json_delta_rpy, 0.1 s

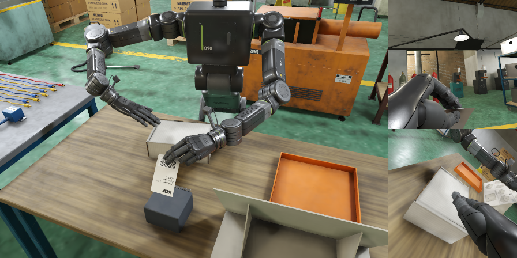R 410 -291 112, 2 14 -99, 9 99 14, 28, tips 56 104 74, 26 140 101, 4 154 102, -18 145 97, -40 122 85. L 698 -72 208, 37 -78 -50, -71 11 -70, 0, tips 15 -41 123, 24 -50 125, 6 -53 125, -10 -42 56, -22 -42 51. Base. Camera 1310 137 778, -79 -17 -59, -18 98 -4

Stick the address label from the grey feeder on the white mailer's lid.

{"right": {"grip": 0.29}, "left": {"position": {"x": -21.8, "y": -2.5, "z": 1.2}, "rotation": {"roll": -0.8, "pitch": 0.0, "yaw": 0.9}}}
